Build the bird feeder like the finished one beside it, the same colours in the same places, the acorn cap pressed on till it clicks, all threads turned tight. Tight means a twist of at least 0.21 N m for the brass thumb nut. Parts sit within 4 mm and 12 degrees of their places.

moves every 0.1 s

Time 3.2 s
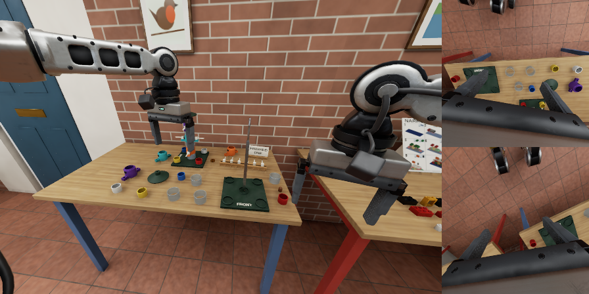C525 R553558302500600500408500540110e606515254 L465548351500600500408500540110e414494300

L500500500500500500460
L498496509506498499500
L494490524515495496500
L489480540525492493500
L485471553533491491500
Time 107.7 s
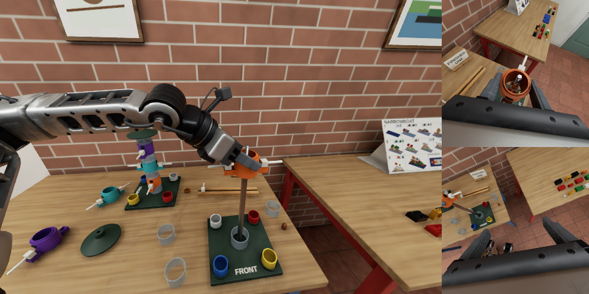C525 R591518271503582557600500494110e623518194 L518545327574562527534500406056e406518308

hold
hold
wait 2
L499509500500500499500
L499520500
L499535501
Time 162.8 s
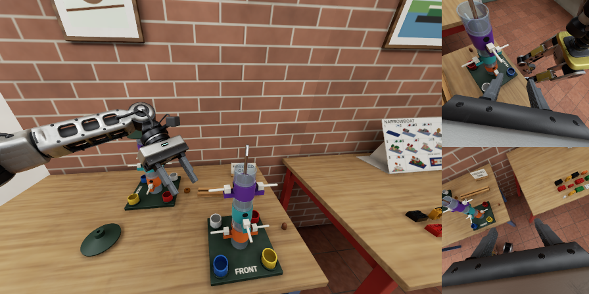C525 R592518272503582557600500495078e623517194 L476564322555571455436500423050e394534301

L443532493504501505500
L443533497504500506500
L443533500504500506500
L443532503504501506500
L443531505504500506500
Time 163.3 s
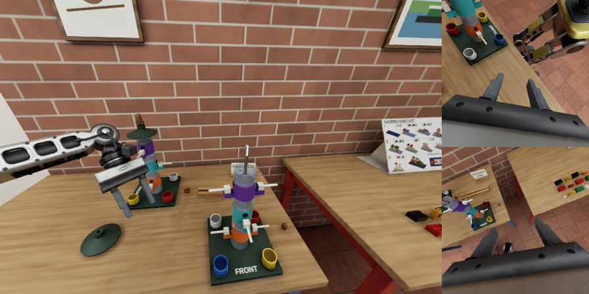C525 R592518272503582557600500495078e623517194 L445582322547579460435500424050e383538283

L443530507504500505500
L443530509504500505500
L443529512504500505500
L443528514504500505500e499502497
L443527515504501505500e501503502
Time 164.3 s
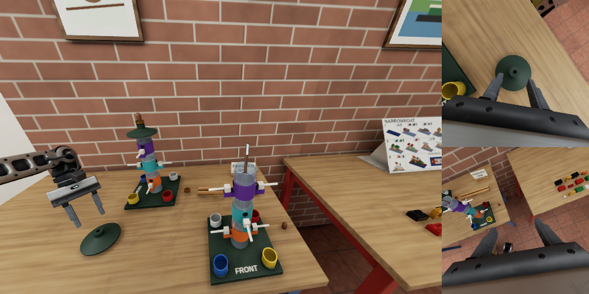C525 R592517272503582557600500495078e622516194 L396604333536588469435500424050e381538280

hold
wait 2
L500500501
L501501500
L504510497
L508520494500499500500
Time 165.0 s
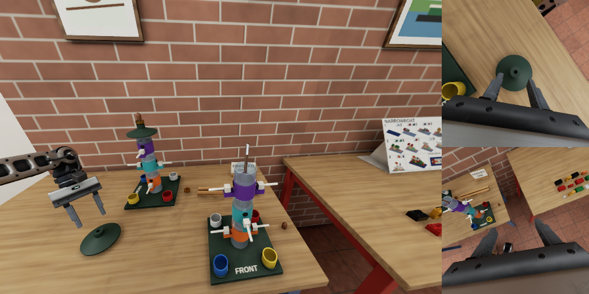C525 R592517272503582557600500495078e622516194 L397606332536588469435500424050e381538280

L510524492
L510523492
L506515495
L503506498501500500460
hold
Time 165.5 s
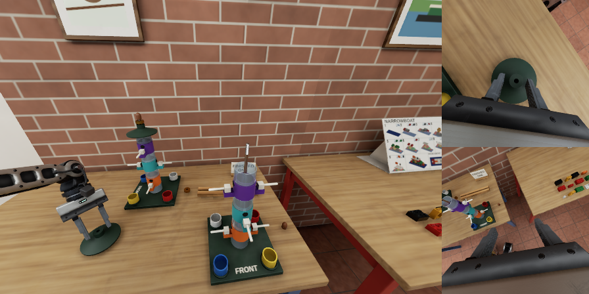C525 R592517272503582557600500495078e622516194 L401615329536588470436500423029e381538280

hold
hold
L500499500
L500492500
L501480500
L505463501500499500500
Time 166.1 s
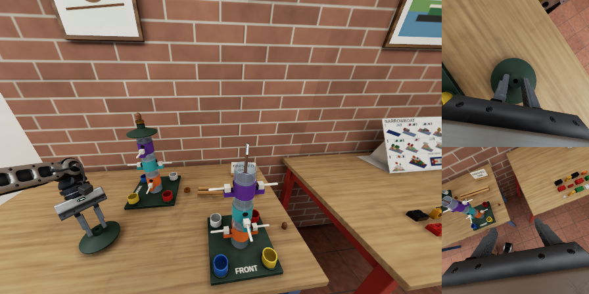C525 R592517272503582557600500495078e623516194 L401612329536588470436500423027e381538278

Re501500500 L511450502500496500500e495500487
L524447503499492500500
L537450505500488499500
L545455506500486499500
L549457507500485499500
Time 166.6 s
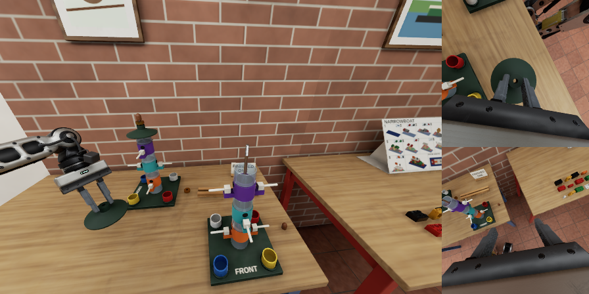C525 R592517272503582557600500495078e623517194 L416586331540589477450501414027e379538273

L550458507499484500500
L550459507499484500500
L550459507500484499500
L550458508500484499500
L549458508500484499500
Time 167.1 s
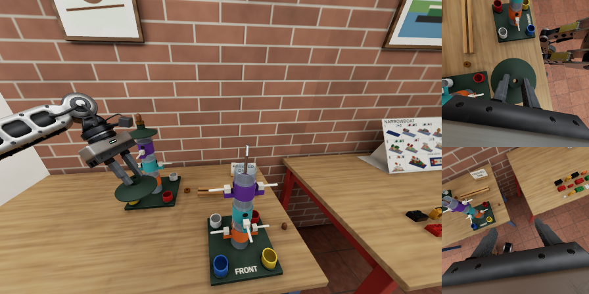C525 R592517272503582557600500495078e623517194 L443564335545589489476500403027e382537282

L549459508500484500500
L549459507500483500500
L549459507500483499500e524483533
L549458507500484499500e527477532
L548458508500484499500
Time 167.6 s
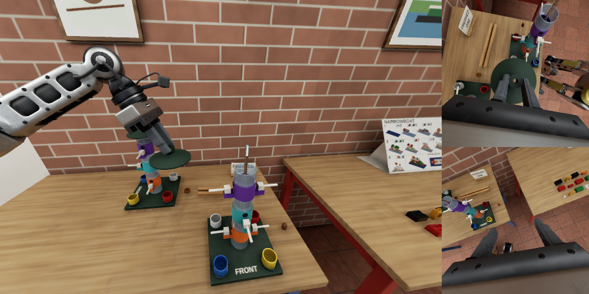C525 R592517272503582557600500495078e623517194 L469541339546588503506501400027e394529300

L549459508500484499500
L549461508500484500500
L550467507500486500500
L550475506500489499500
L539487505500493499500
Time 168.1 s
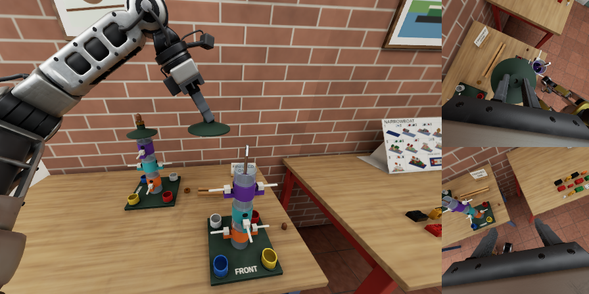C525 R592518272503582557600500495078e623517194 L496523343544588515532500405027e416515314

L525497504
L512501502
hold
hold
hold
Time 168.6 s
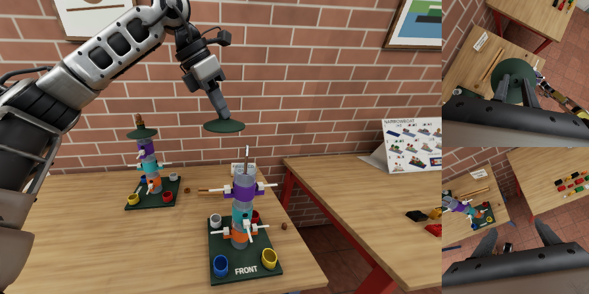C525 R592518272503582557600500495078e623517194 L503522344544588516534500406027e422513316

hold
L505500493
L511500484
L518500474
L523501469e510490500
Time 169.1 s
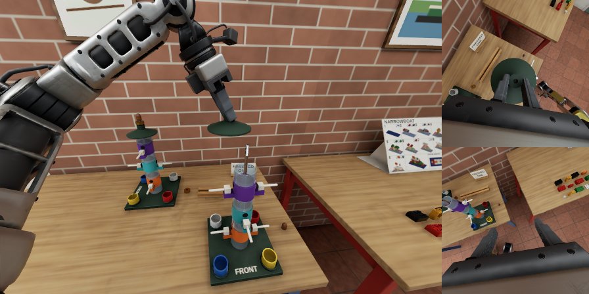C525 R592518272503582557600500495078e623517194 L507522338544588516534500406027e423512316

L524502469501500500500
L520504473
L512509483
L504513493
L500513499
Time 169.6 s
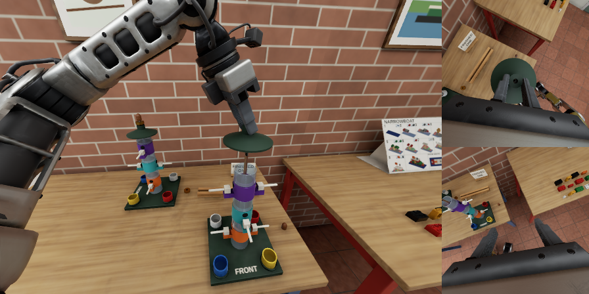C525 R592518272503582557600500495078e623517194 L516525327544588517534501406027e427510317

L500510500
L500506500
L500502500
hold
hold
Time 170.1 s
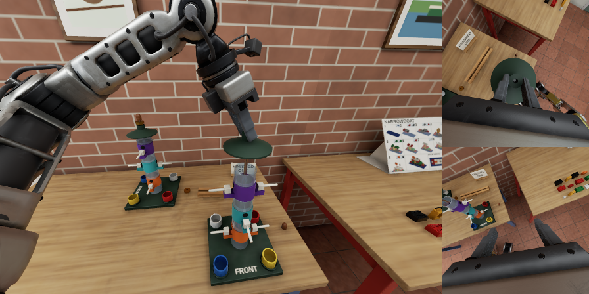C525 R592517272503582557600500495078e623517194 L516529326544588517534501406027e426511317

L500508500
L500515500
L500517500
L500513500
L500507500
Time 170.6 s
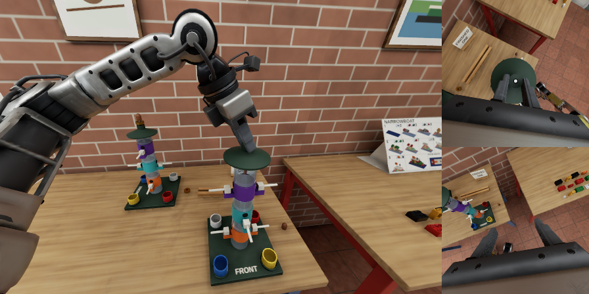C525 R592517272503582557600500495078e623517194 L516536326544588517534501406027e425514318

hold
hold
hold
L500509500
L500518500
L499519500
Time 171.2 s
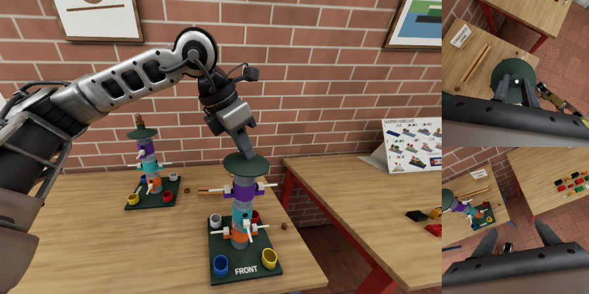C525 R592517272503582557600500495078e623517194 L516541326544588517534501406027e424516318

L499514500
L500508500
hold
hold
L500502500500500501517
hold
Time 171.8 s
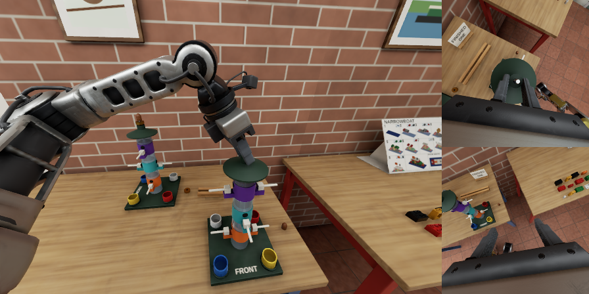C525 R592518272503582557600500495078e623517194 L516544326544588517534501406038e423518318

hold
hold
L498495499
L494487497
L488480497500497500500
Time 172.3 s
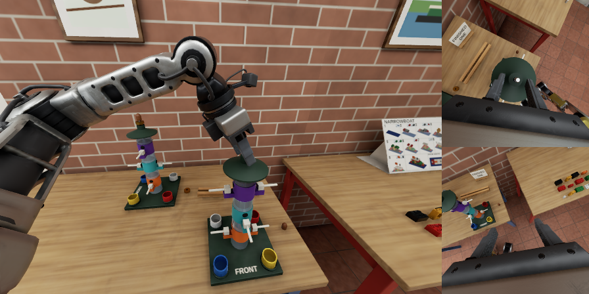C525 R592518272503582557600500495078e623517194 L515543326544588517534501406044e423517318

L481477497499493501500e489488491
L475483501499485502500
L471497506498474504500
L468511512496463505500
L465520517495455505500
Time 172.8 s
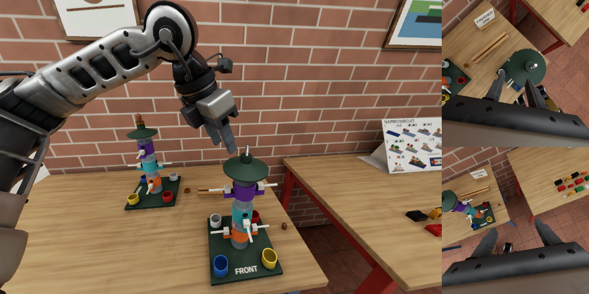C525 R592517272503582557600500495078e623517194 L501537328531591528567501426044e417513314

L463526520494452504500
L464530523493450503500e495504499
L467534525492450502512e498505501
L470537526492450501500
L472540528492450499500
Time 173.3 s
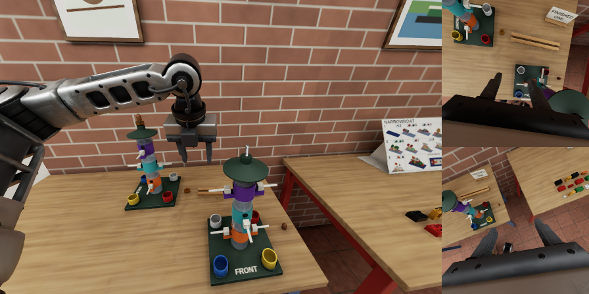C525 R592518272503582557600500495078e623517194 L483554340498596528600500508056e414516314

L475542530493450498500
L477544532494451497500
L478547534494452496500
L479548536496453494500e503516505
L482548538497456494500
